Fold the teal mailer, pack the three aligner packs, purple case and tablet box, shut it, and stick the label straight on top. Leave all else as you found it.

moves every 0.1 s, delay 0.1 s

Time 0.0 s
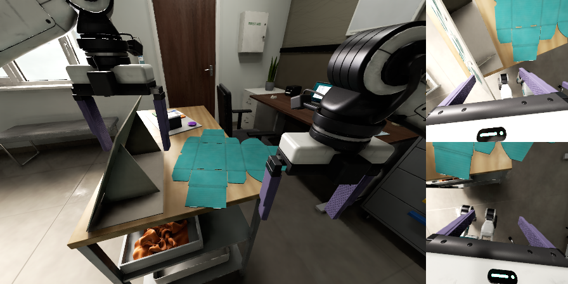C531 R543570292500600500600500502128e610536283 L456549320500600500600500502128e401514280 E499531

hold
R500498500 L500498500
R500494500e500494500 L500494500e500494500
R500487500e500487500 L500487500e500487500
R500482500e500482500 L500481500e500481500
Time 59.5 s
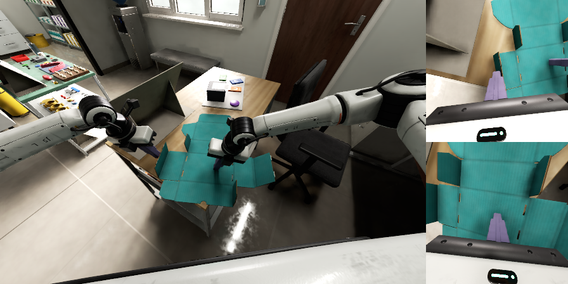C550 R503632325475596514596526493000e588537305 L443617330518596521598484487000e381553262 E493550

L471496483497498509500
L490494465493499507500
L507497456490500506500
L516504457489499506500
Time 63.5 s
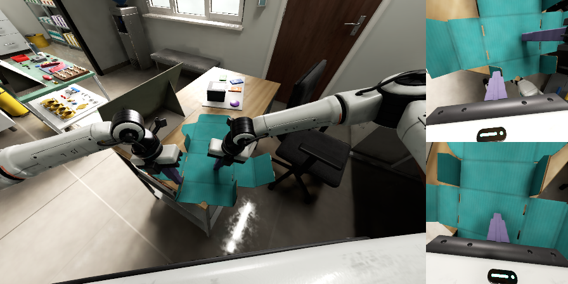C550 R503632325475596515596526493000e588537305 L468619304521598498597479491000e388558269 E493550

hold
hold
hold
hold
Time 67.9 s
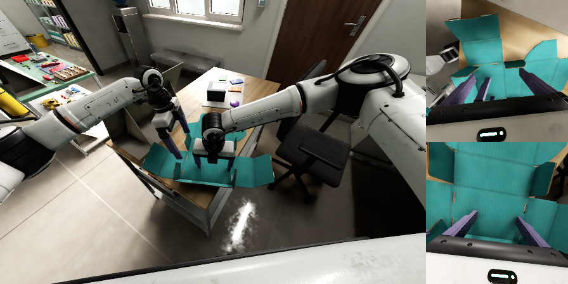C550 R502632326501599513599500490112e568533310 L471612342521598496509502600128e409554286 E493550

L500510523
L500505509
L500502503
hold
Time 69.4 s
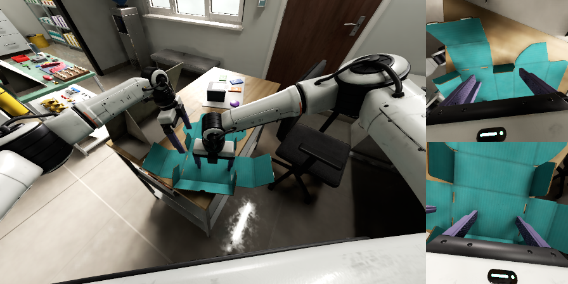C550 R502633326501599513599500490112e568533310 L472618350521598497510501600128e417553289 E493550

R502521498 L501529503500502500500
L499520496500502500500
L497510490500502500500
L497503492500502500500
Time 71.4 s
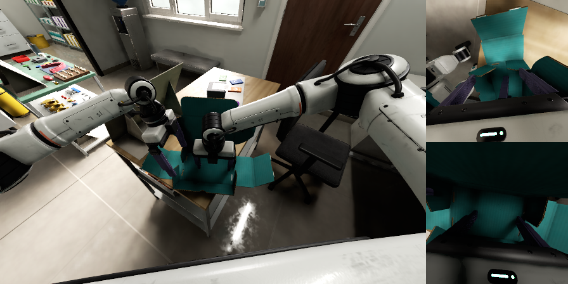C550 R501633326501599513600500491112e568534310 L469613322520598492513506599128e400556281 E493550

L499509508501499500500
R502521499499500500500 L501507515501499500500
L501507516502500500500
L501507518502500500500
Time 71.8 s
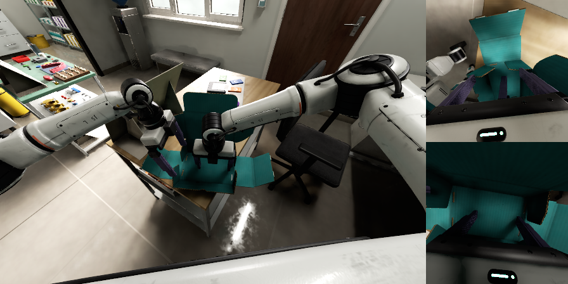C550 R501633326501599513600500491112e568534310 L469613324521598495512502599128e398556279 E493550

L501508517502500500500
L501509511
R502521499 L500509505
hold
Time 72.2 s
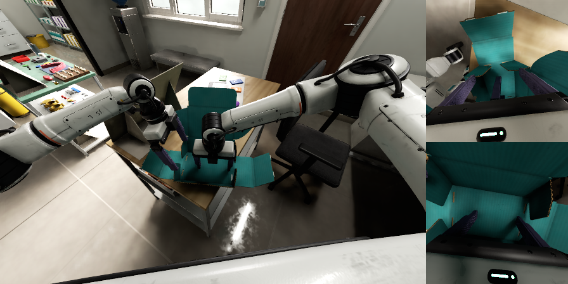C550 R501633326501599513600500491112e568534310 L469612329521598497512500599128e400556281 E493550

hold
hold
R502493500499501500460 L499512501501499506460
R502465500499501502460 L499515500501498511460
R504442502502500509460 L499517498501498509460
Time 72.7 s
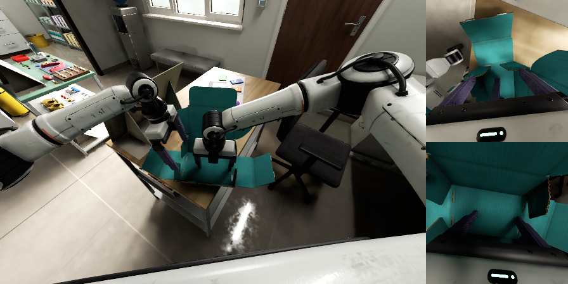C550 R502629324501599511600500490112e569532309 L469612329516599498512500599128e401555281 E493550

R513440499502500516500 L500518496
R530457496501499517500 L500520498500499501460
R547475492500500514472 L500520499501500500460
R558489489499507508500 L499519499501500500470
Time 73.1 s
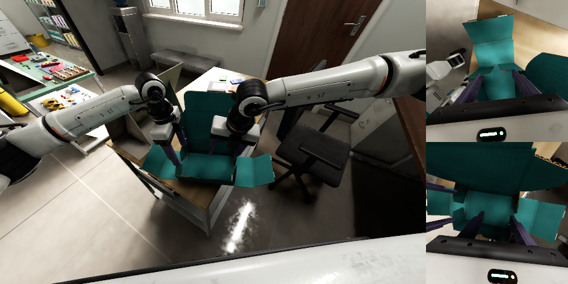C550 R509608324483597514598519491074e592523303 L469613329511599498511501599086e404554283 E493550

R560498489497516502500 L499516498
R553503493493527499500e534502469
R544505498490537498500e521499479 L498515497
R538506500490542498500
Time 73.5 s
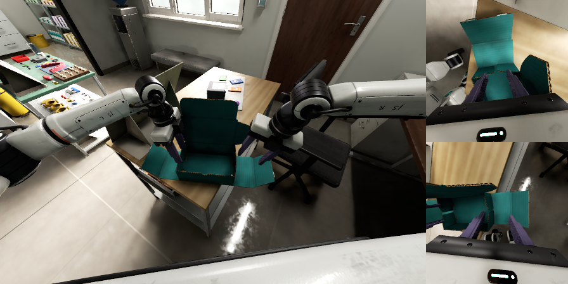C550 R533605320479596516591525468068e617525286 L469615329511599499511499599055e404555283 E493550

R535506500490543498500 L498516497
R534505500490542498500
R534505500490542498500
R533506500490542498500e508501490
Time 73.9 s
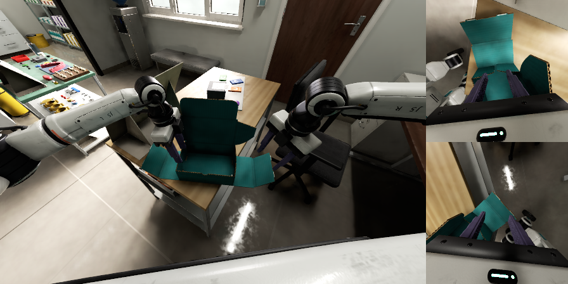C550 R551607319491599510547513413068e622526280 L469615329511599500511499599055e403555282 E493550

R531510500491540498500e507502491
R522527500493532498500e504508497
R513542500495522499500e497511505
R506531501498511499500
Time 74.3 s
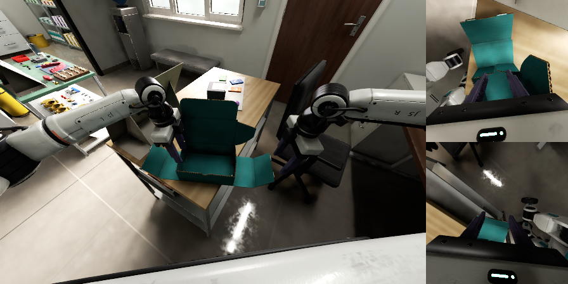C550 R562616319496600501495501400068e625529276 L469615329511599500511499599055e403555282 E493550

hold
hold
hold
hold
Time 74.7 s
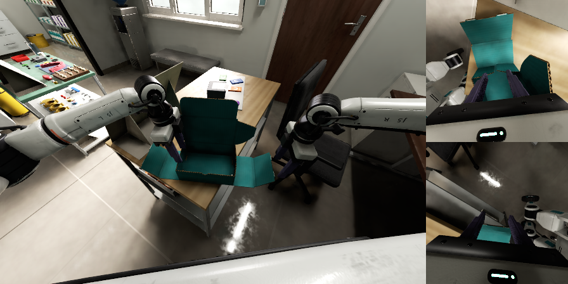C550 R563620319497600501489500401068e624530277 L469614329511599500511499599055e403555282 E493550

hold
hold
R499501502
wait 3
R490516502500500510500
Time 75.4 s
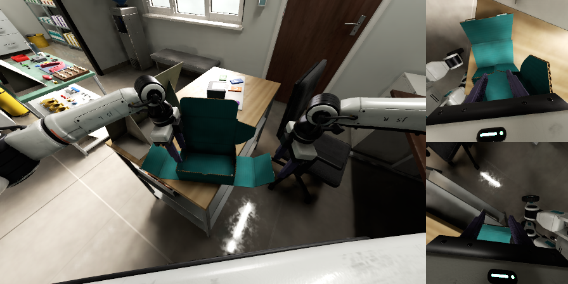C550 R563620319497600501490501401068e624530278 L469614329511599500511499599055e403555282 E493550

R481531504501499520500
R476537504502500523500
R472534504503500522500
R472525504502500515500
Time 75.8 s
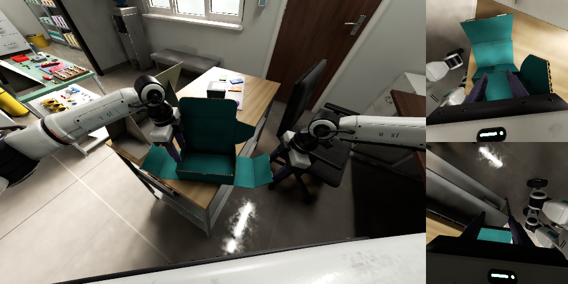C550 R555632320470595502490499401068e626536274 L469614329511599500511499599055e403555282 E493550

R475515505501500508500
R480506504501500504500
R487502502
R494497501
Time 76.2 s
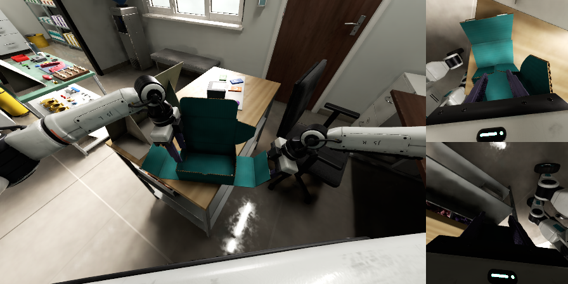C550 R545638321459591504490500400068e624540277 L470614329511599500511499599055e403554282 E493550

R497492501
R497487501501500499500e500493500
R496483502502500498500e500491500
R493476503508500497500e503489496
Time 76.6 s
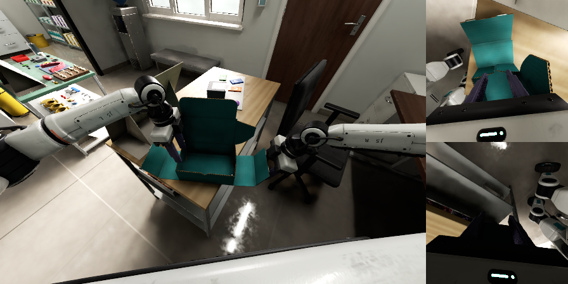C550 R544634321460592505490501401068e624539277 L469615329511599500511499599055e403555282 E493550

R490470503513499496500
R485467503517496496500
R479468504519492497500
R474475505518484497500
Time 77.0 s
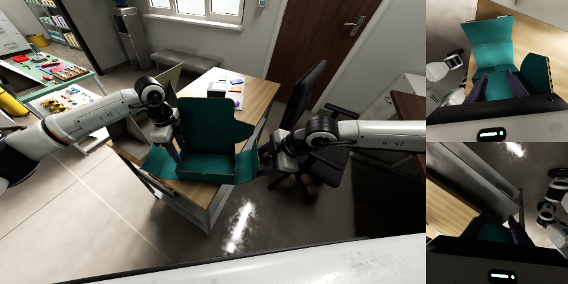C550 R539621322465591524494523403068e626535275 L469615329511599500511499599055e403555282 E493550

R470483507515476497500
R470490508511470495500
R472493508508467493500e480487524
R475496507507464491500e479484524
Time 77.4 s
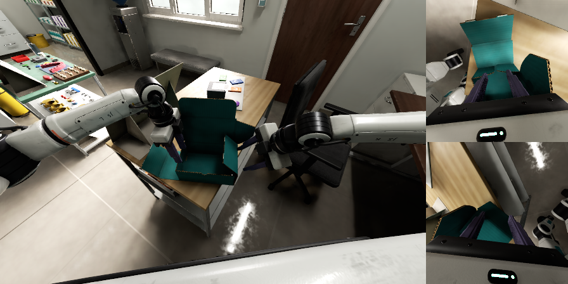C550 R527614324460587528531541415068e622533281 L469615329511599500511499599055e403555282 E493550

R478499506507463491500e478488522
R482501505508461492500
R486501503508459493500
R488501495509459495500
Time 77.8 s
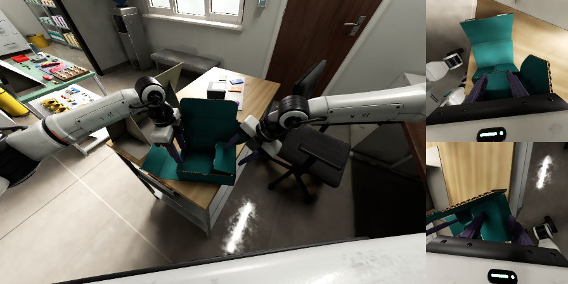C550 R518613326460590515576543451068e613528290 L470615329511599500511499599055e403555282 E493550

R490503487509460495500
R493510491507466487500
R495515501506473477500e453484529
R500517508510475470500e437479531
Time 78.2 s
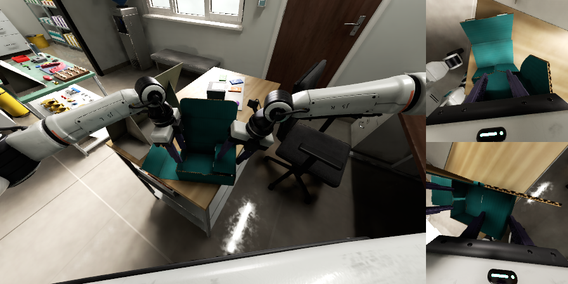C550 R514615323469595505595531504068e605528296 L469615329511599500511499599055e403555282 E493550

R503516511515474468500e433480525
R506509510517477468500
R507500509518481469500
R506491508517482469500
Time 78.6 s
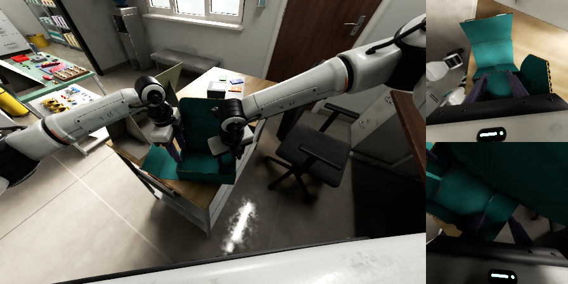C550 R517619325512597521590480538068e578518306 L469615329511599500510499599055e403555282 E493550

R505487507515482469500
R502491507508479477500
R501499506499476487500
R503505504495477493500
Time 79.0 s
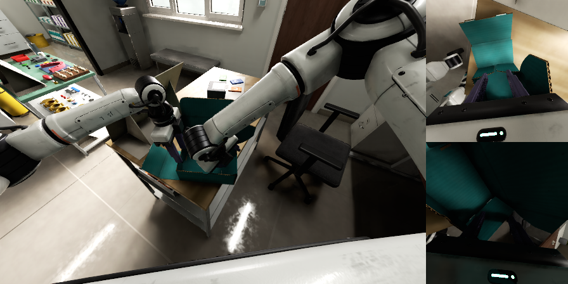C550 R518615327536583543565444552068e553514306 L470615329511599500511499599055e404555283 E493550

R504509502495480496500
R505509501497482498500
R506508501499484500500
R508509500499485500500
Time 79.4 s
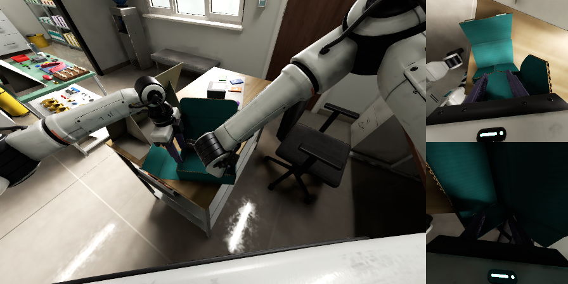C550 R519617328526582551539443573068e556512306 L470615329511599500511499599055e404555283 E493550

R509509500498487499500e518502501
R509510499497490498500e518508503
R510511499497494498500e515510503
R510514498e509510503
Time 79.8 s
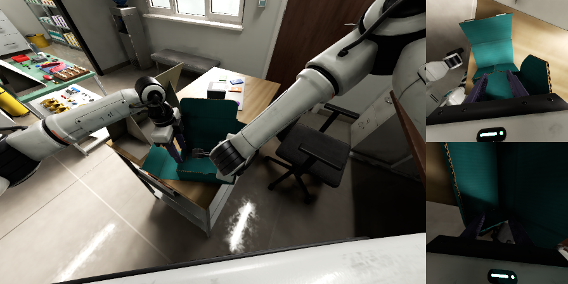C550 R519617328515582556525442578068e562512307 L470615329512599500511499599055e404555283 E493550

R510516497 L498515497
R511519497e505513503 L498513497
R511521496e508516504 L498511497
R511521496 L499509497
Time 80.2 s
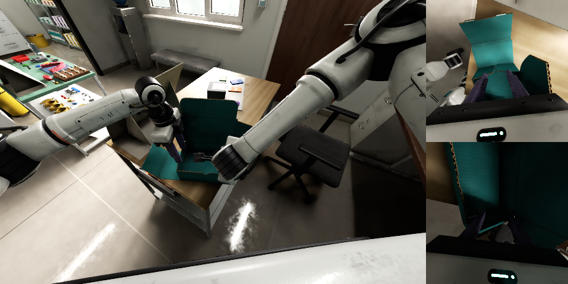C550 R519618328515580558522440577069e563515308 L470615329512599500511499599055e404555283 E493550

L499507497
hold
hold
hold
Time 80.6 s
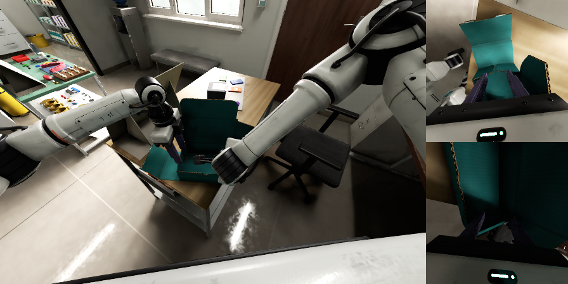C550 R520619328515579560521439576070e563517308 L470615329511599500511499599056e404555283 E493550

hold
hold
R504503500488511503460 L500502499499500501513
R499489502484520507460 L500497499
R498483501481528512460 L500491500
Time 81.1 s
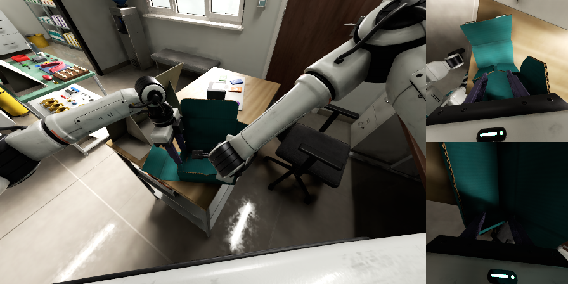C550 R520617327519583552529445578068e563515307 L469614328511599499511500599056e404554282 E493550

R500482496481532515460 L497485500
R499486493483532518460 L484484502501499502500
R496492492487532521460 L469486503502499504500
R493497491493532523474 L459492503503499505500
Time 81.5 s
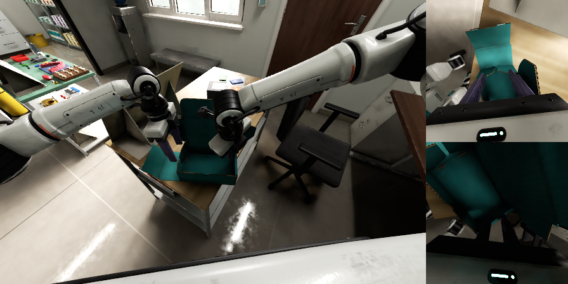C550 R519611326516596524568472568026e576514305 L466609328509600499510500599069e402552282 E493550

R490500490498532524500 L453498504504499506500
R488502490501531525500 L450502504504499507500
R487504491502530525500 L450503504504499507500
R486513492502527523500 L452506504504499506500
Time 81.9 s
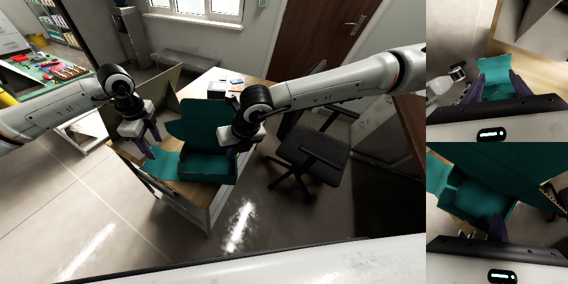C550 R514610322486597518597510522000e593519301 L444608330500600506509494599069e392549275 E493550

R485523495502522519500 L456513504504498505500
R485535498501513511500e497527505 L472528502502499502500
R486542500 L489538501501500499500
R489535501 L497528500
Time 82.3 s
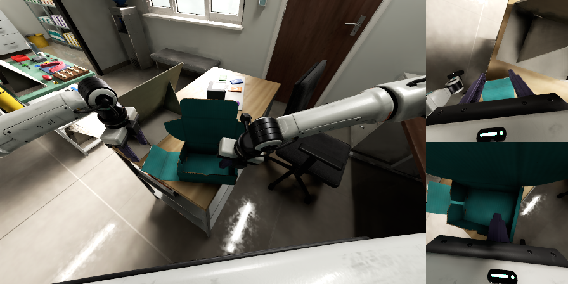C550 R509620320470592526595532497000e599530300 L429614331495599510507490599069e384550267 E493550

R494523500 L500510500
R496514500 L501500500500500500500
R497510500
R498508501
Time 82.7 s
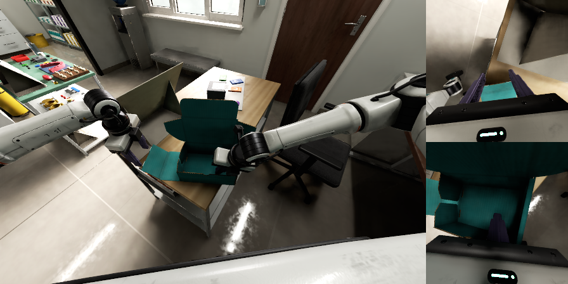C550 R505631320470592526595532497000e593537303 L428621331496599510508490599069e384553266 E493550

R498508500
R498509500
R498510500
R498510500
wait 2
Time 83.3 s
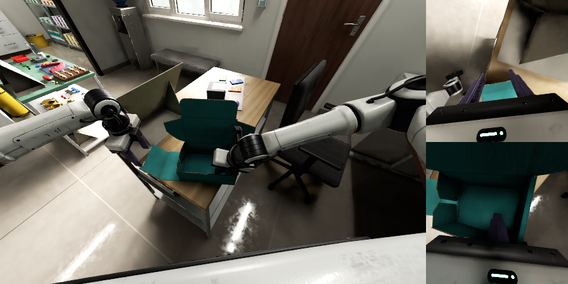C550 R505632321470592526595532497000e593538303 L428621331496599511508490599069e384553266 E493550

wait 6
L509515500494500495500
L519528499489500492500
L525531498491500494500
L530527498
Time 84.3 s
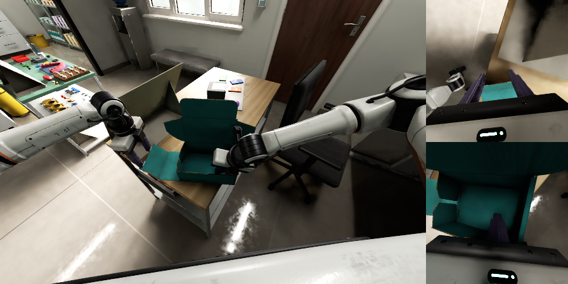C550 R505632321470592526595532497000e593538303 L432626331501600503507497600069e387555269 E493550

L524519499
L516509499
L511505499
L508502500
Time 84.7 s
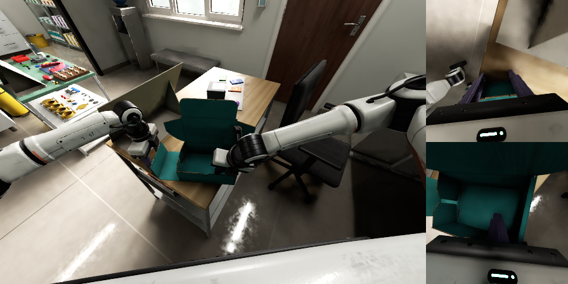C550 R504632321470592526595532497000e592538303 L442634330504600499507501600069e392560273 E493550

L506499501500501498500
L503495501500501495500
L503490501500500490500
L505486501501500486500
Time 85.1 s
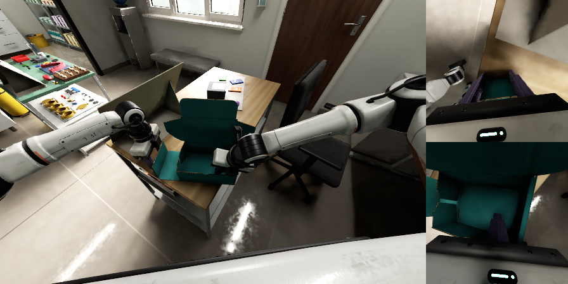C550 R505632321470592526595532497000e593538303 L444633330506600500508500600069e392560272 E493550

L509480500506501482500
L513474500512502480500
L519472500517506484500
L524474500519510490500
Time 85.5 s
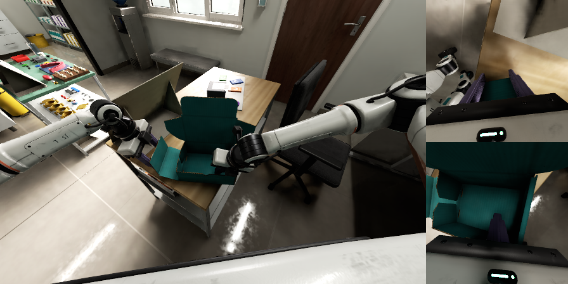C550 R505632321470592526595532497000e593538303 L447624330530595508508489599069e383560263 E493550

L529479501517517495500
L530486502514524499500
L530491503511530503500
L527494503509533506500
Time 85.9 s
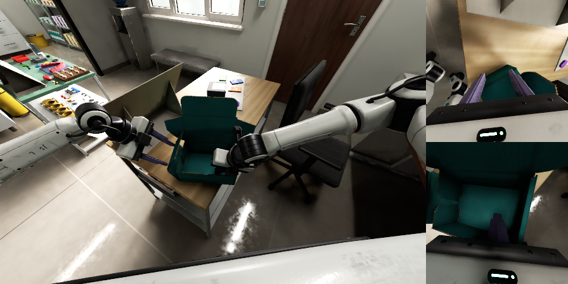C550 R504632321470592526595532497000e593538303 L459615330542588523529463588069e380560259 E493550

L525497502509535507500
L522499502509537507500
L518500502509539507500
L514501501510541505500
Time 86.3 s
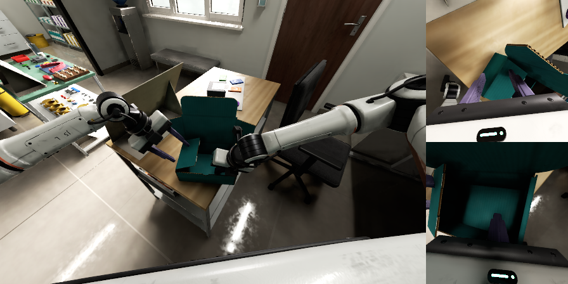C550 R504632321470592526595532497000e593538303 L470613330543589513572457555069e388559269 E493550

L509502492510541503500
L505503485510539503500
L504509490509533512500
L505515500510526522500
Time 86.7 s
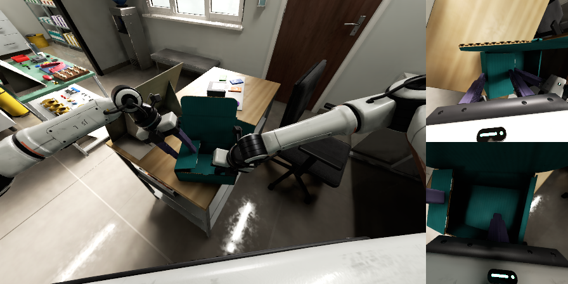C550 R504632321470592526595532497000e593538303 L475613327541591500591459497069e394558274 E493550

L502517508515525528500
L497515511520526529500
L495508510522523528500
L493499508523519527500
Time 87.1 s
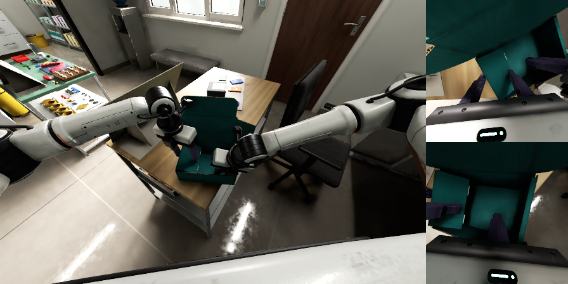C550 R504632321470592527595532497000e592538303 L475619328505599511589501455069e406553284 E493550

L494491507522518528500
L495487506520518528500
L498491506511521521500
R500510499499500500500 L500498505500523513500
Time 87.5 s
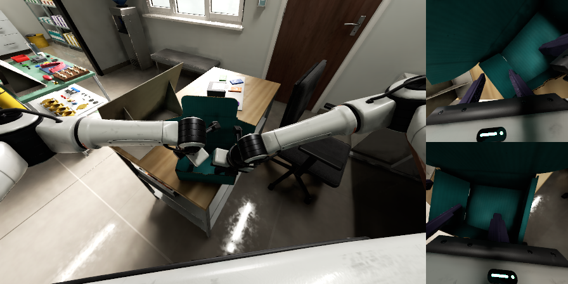C550 R504632321470591527595532497000e593538303 L473617331476588541567546442069e417546290 E493550

L497506504496522508500
L494510503496519505500
L493509502497517502500
L492508501498516501500e478492492
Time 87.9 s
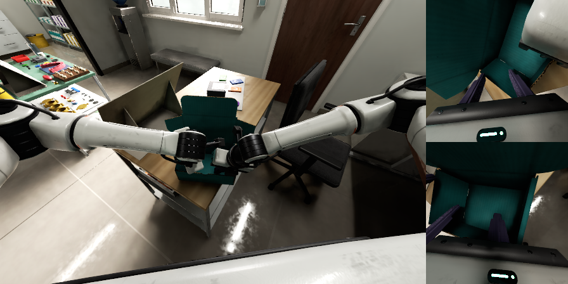C550 R504632321469591527594533497000e593539303 L473617332478582553533557425069e415542290 E493550

L490508501499515501500e479486492
L489508501499513501500e484482494
L488509501498509501500e488485494
L488511501498505502500e495491497
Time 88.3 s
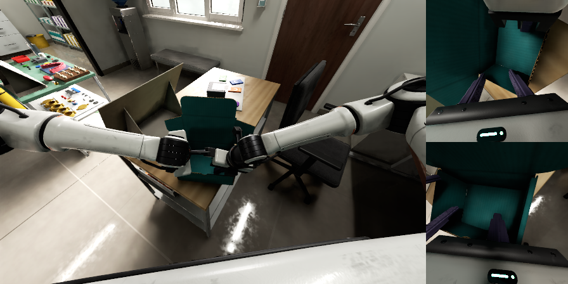C550 R503633321468591527594534498000e593539303 L473618332492582557514558419069e408536287 E493550

L488513500
L487516500
L487519499
L487521499
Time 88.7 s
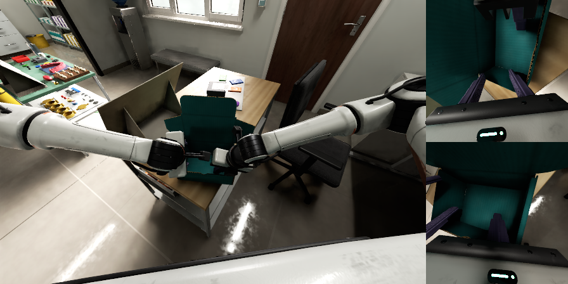C550 R503632321468591527594534498000e592539304 L472617332496581559509559420070e406533287 E493550

L487521499
L487521498
hold
hold
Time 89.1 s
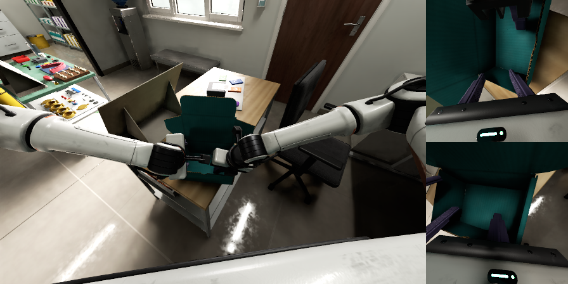C550 R503632321468591527594534498000e592539304 L472618332496579561508562422071e406534287 E493550

hold
hold
hold
L491514502492494501500
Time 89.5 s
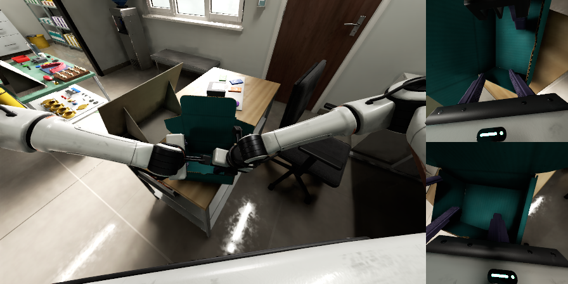C550 R503632321468591527594534498000e592539304 L472618332496579562507562422071e406534287 E493550

L495507505492491501500
L496502506494485500500
L496499505496483499500
L495502502497492499500
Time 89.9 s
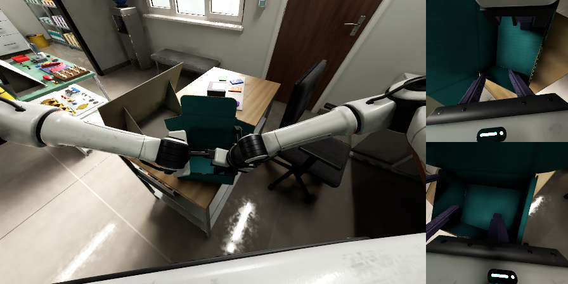C550 R503632321468591527594534498000e593539303 L472617333490580559513560421069e411534289 E493550

L495505501497503499500
L494506500498509500500
L493507501498511501500
L492508500498510501500
